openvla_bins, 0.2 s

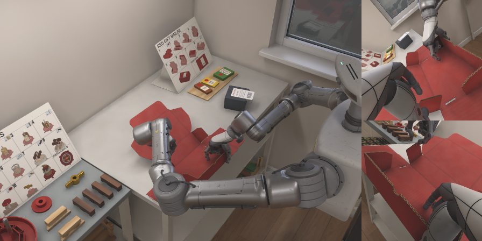R 169 178 1715, 4 88 47, -96 -11 27, 46, tips 12 9 133, 15 96 132, 7 47 78, -11 44 70. L -59 158 1613, -1 77 64, -61 50 -61, 16, tips 16 -28 122, 18 -72 124, 7 -47 80, -11 -43 71. Base. Camera 1257, 1 -77 -64

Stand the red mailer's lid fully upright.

128 128 128 128 128 128 108 128 128 128 128 128 128 128 128 128 128 128 128 129 132 135 128 130 130 25 128 126 128 128 130 128 128 128 128 128 128 128 128 128 128
